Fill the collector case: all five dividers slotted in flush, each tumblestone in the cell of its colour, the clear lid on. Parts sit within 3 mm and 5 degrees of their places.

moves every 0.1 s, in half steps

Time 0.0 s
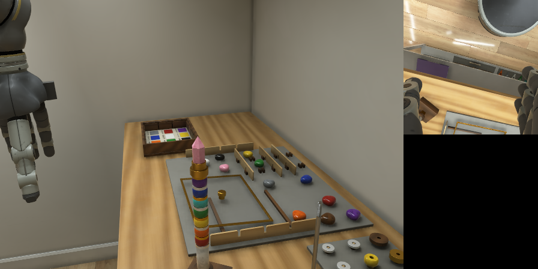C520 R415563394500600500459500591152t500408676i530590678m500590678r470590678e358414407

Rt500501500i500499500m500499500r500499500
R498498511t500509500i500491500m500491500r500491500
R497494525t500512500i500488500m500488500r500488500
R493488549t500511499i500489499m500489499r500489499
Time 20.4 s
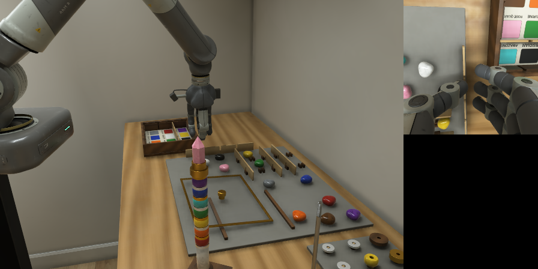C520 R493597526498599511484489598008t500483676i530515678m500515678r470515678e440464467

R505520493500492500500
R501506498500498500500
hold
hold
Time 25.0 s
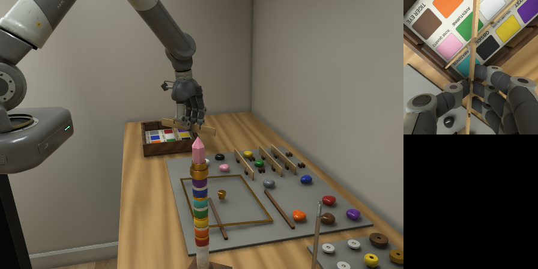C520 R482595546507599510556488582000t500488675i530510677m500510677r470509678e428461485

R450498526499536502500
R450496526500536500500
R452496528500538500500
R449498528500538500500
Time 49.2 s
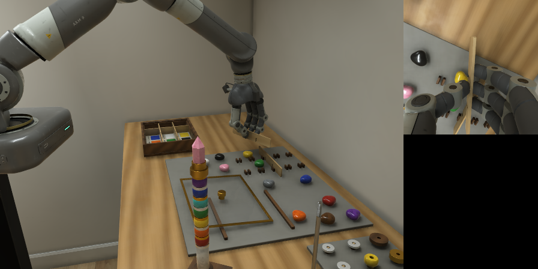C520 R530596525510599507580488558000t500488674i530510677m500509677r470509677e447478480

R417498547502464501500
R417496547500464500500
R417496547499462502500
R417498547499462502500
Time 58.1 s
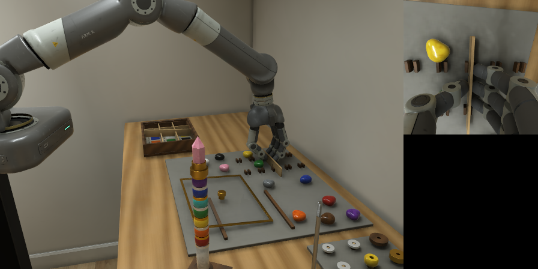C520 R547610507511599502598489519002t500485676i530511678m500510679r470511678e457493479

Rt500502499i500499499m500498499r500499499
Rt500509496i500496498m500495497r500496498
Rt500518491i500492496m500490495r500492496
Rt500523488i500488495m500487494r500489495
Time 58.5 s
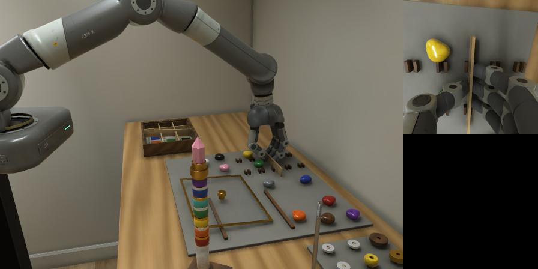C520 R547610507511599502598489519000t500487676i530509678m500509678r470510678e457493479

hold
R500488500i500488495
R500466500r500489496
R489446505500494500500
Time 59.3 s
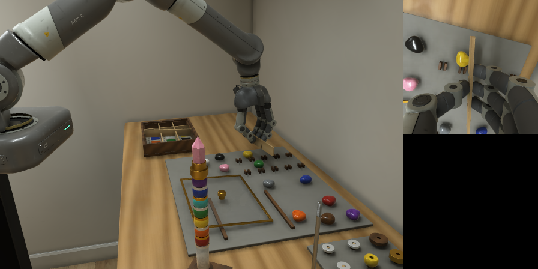C520 R537596512512599504592488536000t500488675i530509678m500509678r470509678e449478478

R426494537499462502500
R427496535501464503500
R429496536502464501500
R429498536500464500500
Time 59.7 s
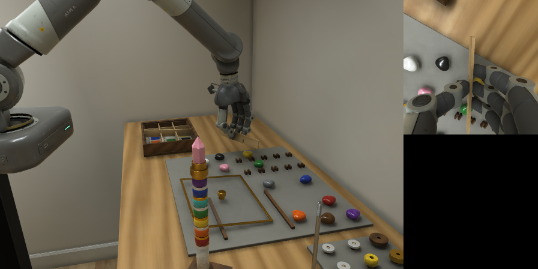C520 R520595520510599507578488561000t500488675i530509678m500509678r470509678e442470477

R426498537499464502500
R428498538499462502500
R429498536500462500500
R429496536502464501500
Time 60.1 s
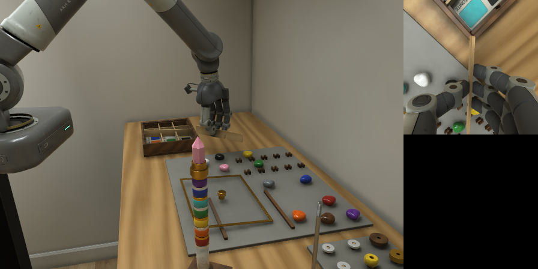C520 R502595530507599510554488583000t500488675i530509678m500509678r470509678e437464477

R429496536501464503500
R429498536499464502500
R428498538500464500500e474486509
R426496537500464500500
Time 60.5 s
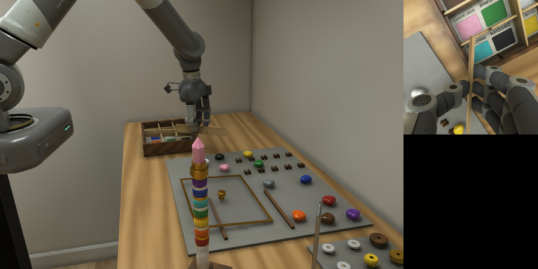C520 R486594538504599511529488595000t500488675i530509678m500509678r470509678e431461478

R427496535499464502500
R429498536501462503500
R429500536501462503500
R429502536500464500500
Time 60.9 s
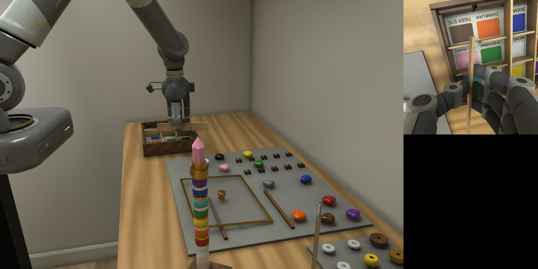C520 R470594546500599512500488599000t500488675i530509678m500509678r470509678e428458479

R432504536500466500500
R444512529500472500500
R465522519502482501500
R482522509501490503500
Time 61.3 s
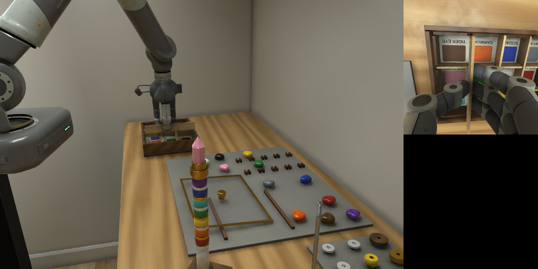C520 R459597552498599511482488598000t500488675i530509678m500509678r470509678e426459482

hold
R498502499500500500500
hold
R500500500
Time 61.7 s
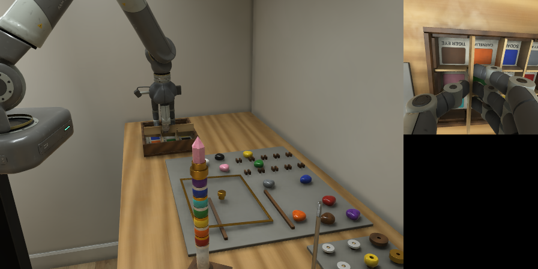C520 R458598552498599511481489597000t500488675i530509678m500509678r470509678e427460482

R500504500
R501514498503502499500
R501520498
R499522497
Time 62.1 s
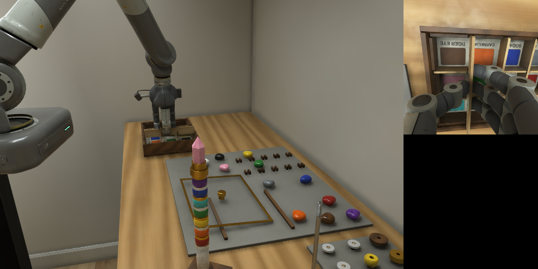C520 R459601552498599512482487598000t500488675i530509678m500509678r470509678e428461483

R500522500
R500522500
R500520500
R500520500
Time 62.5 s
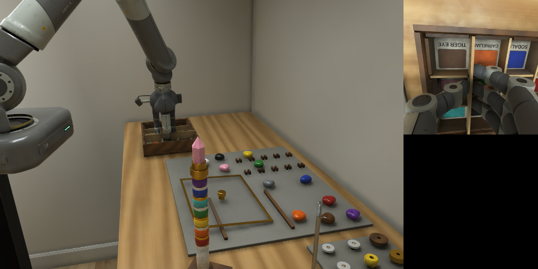C520 R459606552498599512482487598000t500488675i530509678m500509678r470509678e430463485

R500522500
R500520500
R501514498
hold
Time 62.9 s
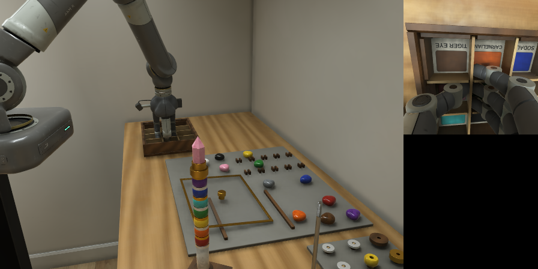C520 R459610552498599512482487598000t500488675i530509678m500509678r470510678e431466487

hold
Rt500516492i500491496m500490496r500491496
Rt500506498i500497499m500496499r500497499
Rt500499500i500501500m500501500r500501500
Rt500498500i500502500m500502500r500502500
Rt500497500i500503500m500503500r500503500
hold
Ri500502500m500502500r500502500
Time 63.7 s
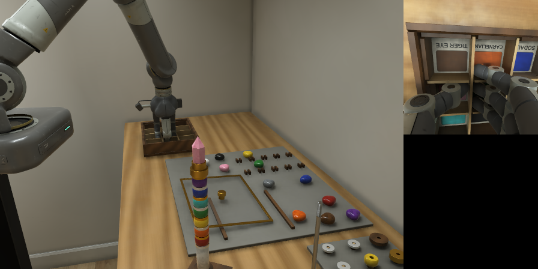C520 R459610552498599512482487598005t500484676i530512678m500513678r470513678e432466487

Ri500502500m500502500r500502500
Rt500499500i500502500m500502500
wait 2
Ri500501500
hold
R500498500
R500484500
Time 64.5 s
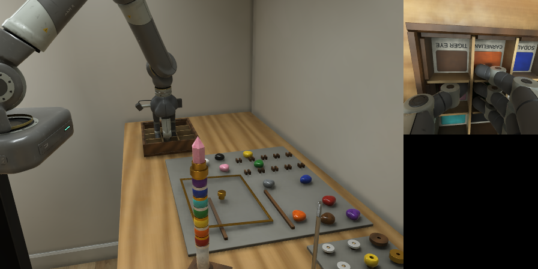C520 R459610552498599512482487598008t500483676i530515678m500515678r470515678e431466487

R500468500
R498454499
R502448497498500499500
R513452485489500498500
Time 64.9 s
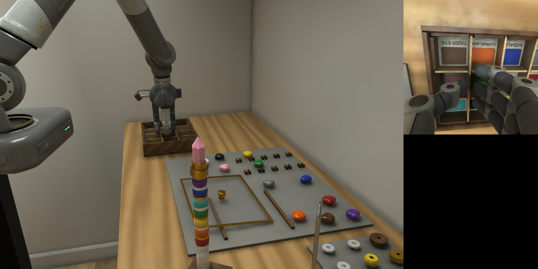C520 R459599551499599511482489598008t500483676i530515678m500515678r470515678e428461483

R523464474482500498500
R520482478482500498500
R516498484487500498500
R507502490
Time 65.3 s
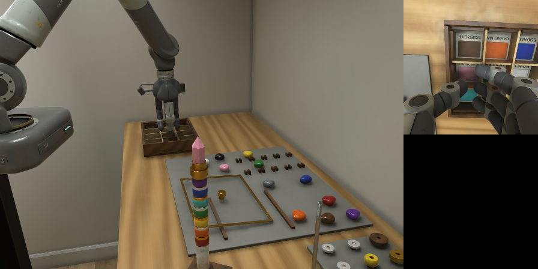C520 R463596546500600500482500598008t500483676i530515678m500515678r470515678e425460484

R502500497
hold
hold
Rt500499500i500501500m500501500r500501500
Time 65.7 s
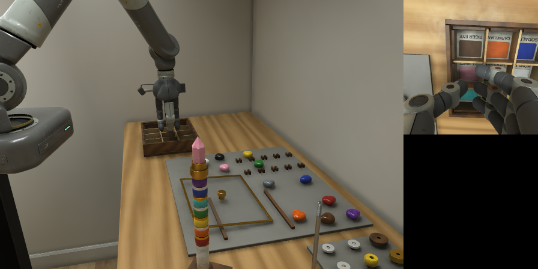C520 R463596546500600500482500598008t500483676i530515678m500515678r470515678e425460484

Rt500489504i500515504m500511503r500516505
Rt500468508i500549506m500535507r500550506
Rt500440504i500576497m500559503r500577497
Rt500436497i500583481m500561497r500583480
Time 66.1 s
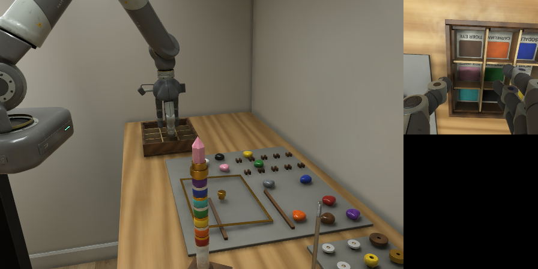C520 R463596546500600500482500598093t500444684i530575683m500559685r470576683e425460484

Rt500452493i500554480m500543493r500554479
Rt500475493i500526486m500521494r500527485
Rt500489495i500516489r500516489
Ri500512491r500511491
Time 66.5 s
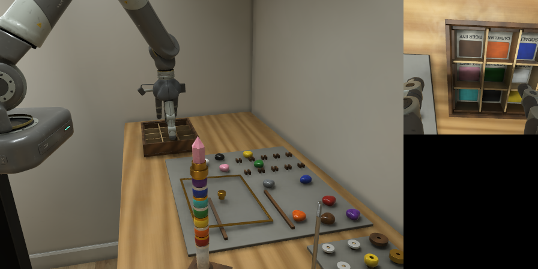C520 R463596546500600500482500598152t500410677i530619662m500590678r470620661e425460484

R502500497500502500500t500501498i500509493m500497499r500507494
R515502486500510500500t500511499m500488500
R529502469500520500500m500488500
R548500448502532501500t500510500m500489500
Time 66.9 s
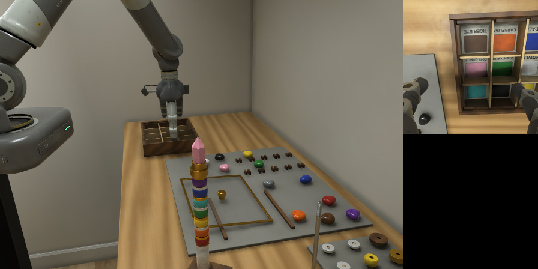C520 R468596541500600500493500600136t500419676i530625657m500578678r470624657e426459483

R563500434502542501500t500508500m500489500
R570500427500546500500t500507500m500489500
R572500423500548500500t500506500m500489500
R571498425500550500500t500507500m500489500
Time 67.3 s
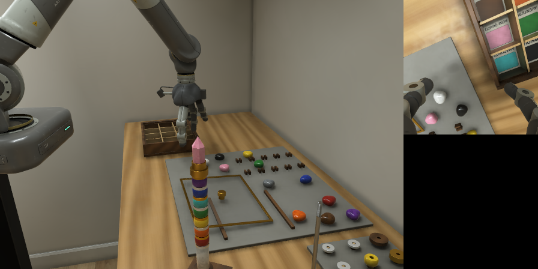C520 R483596525500600501529499596115t500427676i530625657m500565678r470625657e430459477

R572498423501550498500t500507500m500489500
R572498423501548498500t500508500m500489500
R572498423500548500500t500508500m500489500
R571500425500548500500t500509500m500489500
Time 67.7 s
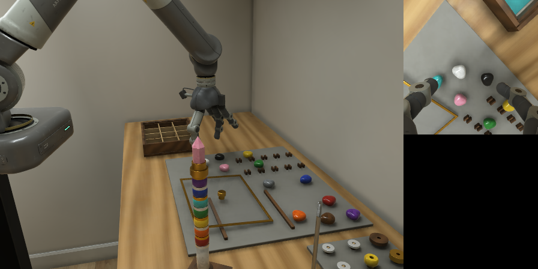C520 R498596510500600501559499580096t500434676i530625657m500553678r470625657e434461471

R571500425498548499500t500509500m500488500
R571498425499548497500t500509500m500488500
R572498423501548498500t500509500m500488500
R572498423501548498500t500509499m500495499
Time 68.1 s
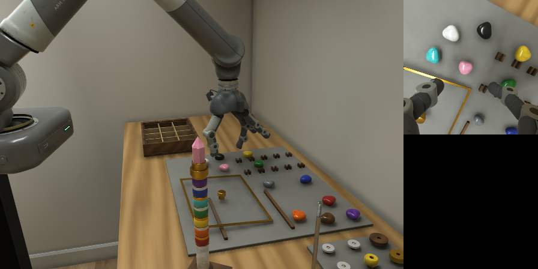C520 R516596491501600501588498548069t500445676i530625657m500537678r470625657e440464467

R571500422500548500500t500509499m500494499
R571498425498548499500t500511500m500496500
R571500425499548497500t500512500
R569506428499548497500t500512500
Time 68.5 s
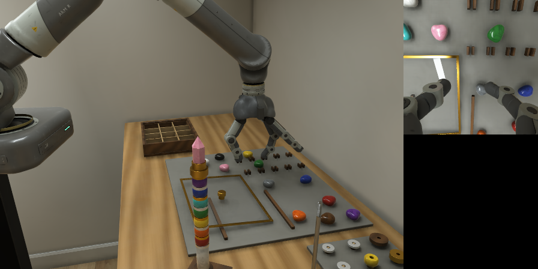C520 R532596474502600500599498512053t500457676i530625657m500533678r470625657e448471463

R563512434501542498500t500502499m500496499
R543520455501528498500t500508498i500497502m500485496r500497502
R523524474498516499500t500502500i500500499m500499500r500500499
R508516491t500508499i500499501m500493498r500499501
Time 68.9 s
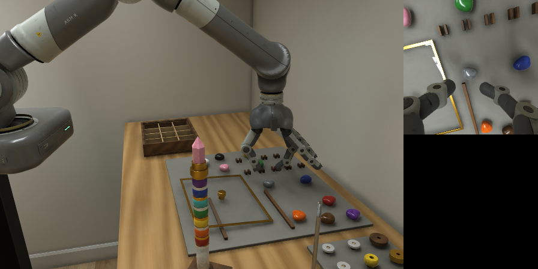C520 R540600465502600500600498492040t500463675i530623658m500526677r470620661e454479461

Rt500502501i500502498m500508502r500503497
Rr500505496
R500498500501500498500r500505496
R500500500i500505496
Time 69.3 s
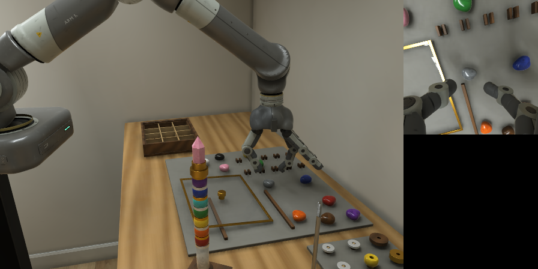C520 R540600465503600500600497492044t500465676i530620661m500532678r470623659e454479461

Ri500505496
Rr500501499
R499500502500494500500
R499502502500488500500
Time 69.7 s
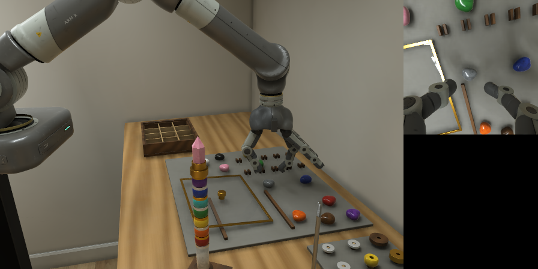C520 R540600465503600500600497496044t500465676i530625657m500532678r470625657e454479461

R500504500500480500500
R502506501500470500500
R501506503500466500500
R499508504500464500500
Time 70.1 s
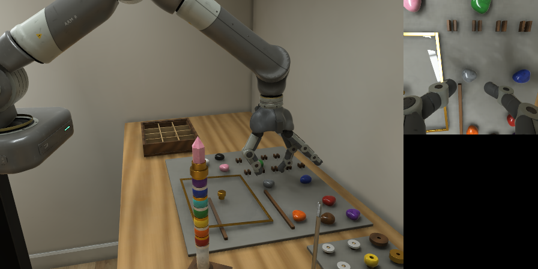C520 R540602465503600500598497519044t500465676i530625657m500532678r470625657e455480459

R499510504500464500500
R501512503500466500500
R499526502500474500500
R500538500500482500500
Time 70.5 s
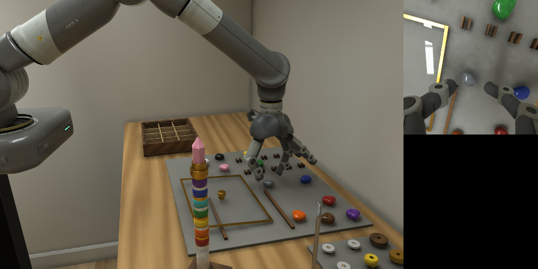C520 R540605466502600501592497539044t500465676i530625657m500532678r470625657e457482456

R500540500500490500500e513522506
R499534502
R501518503
R501504498
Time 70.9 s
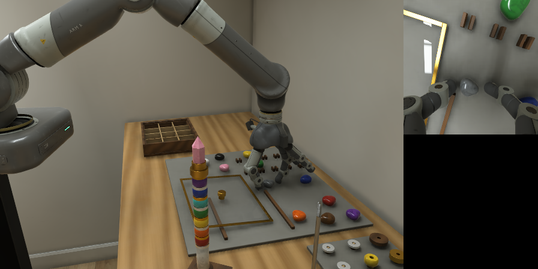C520 R540612466502600501590498544044t500465676i530625657m500532678r470625657e459485457

hold
hold
Rt500508500i500502498m500492501r500501499
Rt500501500m500486496
Rt500513499i500501499m500486496
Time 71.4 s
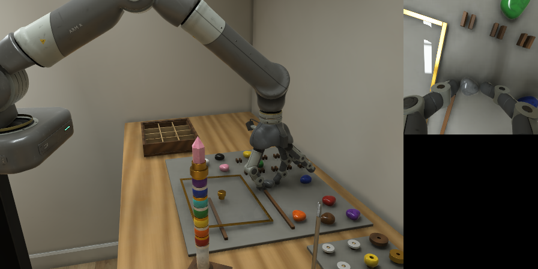C520 R540612466502600501590498543031t500468676i530626656m500523676r470626656e459485457

Rt500511500m500487496r500501499
Rt500514500m500487495
Rt500515499
Rt500517497
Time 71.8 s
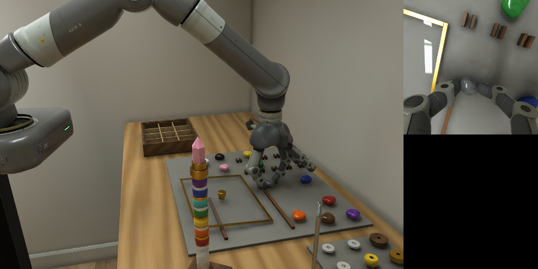C520 R540612466502600501590498543024t500473678i530626655m500520676r470626655e459485457

Rt500519494
Rt500518492
Rt500514493
Rt500511493
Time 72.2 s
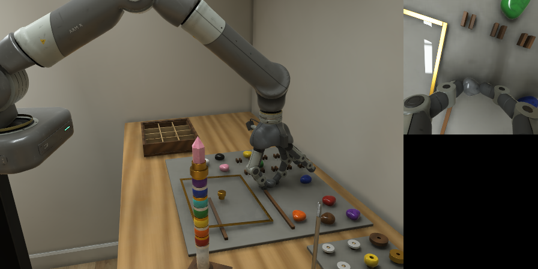C520 R540612466502600501590498543024t500477676i530626655m500524676r470626655e459485457

hold
R500496500
R497476501
R493454507500502500500
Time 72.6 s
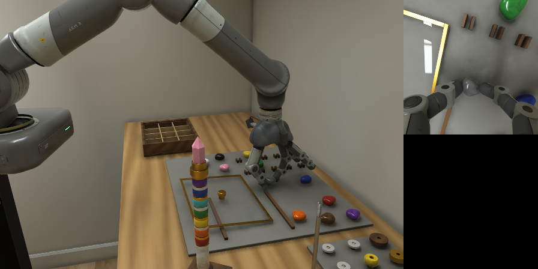C520 R540610466502600501590498543024t500476675i530626655m500524676r470626655e458484457

R474444531500508500500
R454446556500514500500
R440458573500516500500
R434474578499518502500
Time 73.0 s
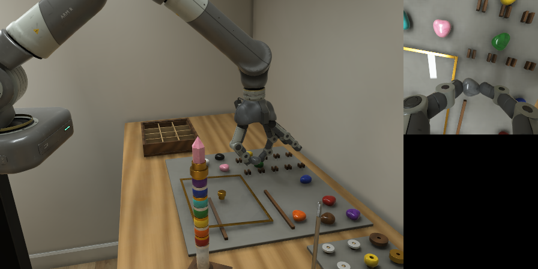C520 R529598479503600501594497533024t500476675i530626655m500524676r470626655e449473463

R433486580499520502500
R433490583500520500500
R431492583499520502500
R432494582501520503500
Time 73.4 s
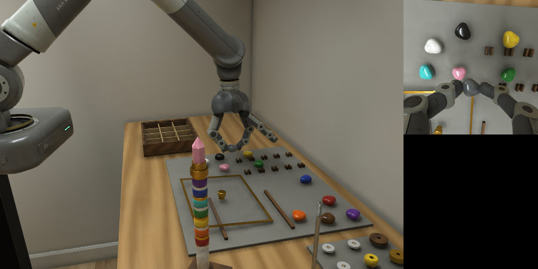C520 R514596498503600500598497518024t500476675i530626655m500524676r470626655e440466473

R433496580502520501500
R433496580500520500500
R431496583499520502500
R432498582499520502500
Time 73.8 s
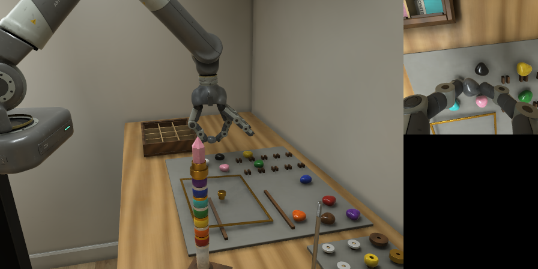C520 R499596516502600500600498501024t500476675i530626655m500524676r470626655e430463483

R433498580500520500500
R432496582500518500500
R432496582500518500500
R432496582502520501500
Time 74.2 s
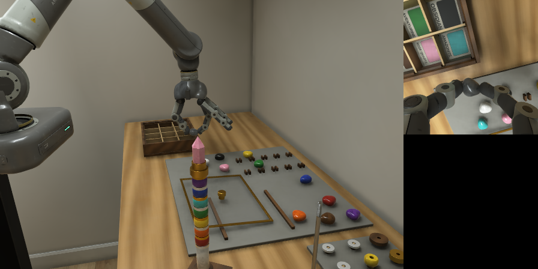C520 R485595532503600499599497488024t500476675i530626655m500524676r470626655e421461492

R432496582502520501500
R432494582500520500500
R432494582500520500500
R432494582500520500500
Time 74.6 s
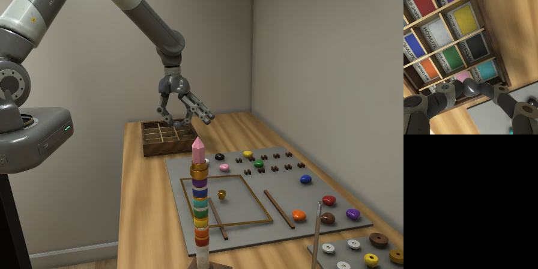C520 R468594553503600499595497470024t500476675i530626655m500524676r470626655e412462500

R433496580500520500500
R433496580500520500500
R433496583502518501500
R432498582502518501500
